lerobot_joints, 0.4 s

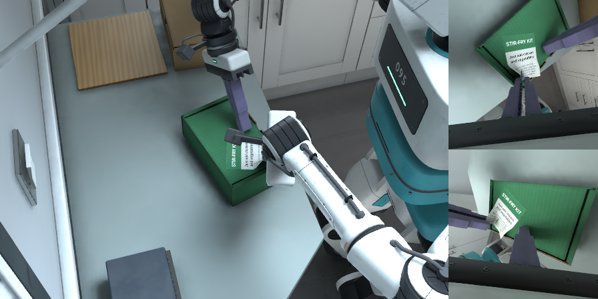R joints 100 44 -95 100 -55 73 -150, 420 -74 1002, -19 50 -85, 31 -78 -53, 0. L joints 109 41 -101 114 121 -61 55, 375 28 1015, -10 -49 -87, -16 -85 50, 7. Torso joints 349. Base. Camera 576 657 1931, -9 -58 -81, -99 15 0
{"right_j1.pos": 99.8, "right_j2.pos": 43.6, "right_j3.pos": -94.5, "right_j4.pos": 99.8, "right_j5.pos": -55.4, "right_j6.pos": 73.0, "right_j7.pos": -149.5, "right_grip.pos": 0, "left_j1.pos": 109.5, "left_j2.pos": 41.2, "left_j3.pos": -100.6, "left_j4.pos": 113.8, "left_j5.pos": 121.2, "left_j6.pos": -61.1, "left_j7.pos": 55.0, "left_grip.pos": 5, "t1.pos": 349.5, "forward.pos": 0.0, "left.pos": 0.0, "turn_left.pos": 0.0}

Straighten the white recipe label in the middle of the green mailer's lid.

{"right_j1.pos": 99.2, "right_j2.pos": 43.3, "right_j3.pos": -95.0, "right_j4.pos": 99.7, "right_j5.pos": -55.9, "right_j6.pos": 72.8, "right_j7.pos": -149.8, "right_grip.pos": 0, "left_j1.pos": 109.6, "left_j2.pos": 41.4, "left_j3.pos": -100.6, "left_j4.pos": 114.1, "left_j5.pos": 120.8, "left_j6.pos": -60.8, "left_j7.pos": 55.2, "left_grip.pos": 3, "t1.pos": 349.1, "forward.pos": -0.1, "left.pos": 0.1, "turn_left.pos": 0.0}
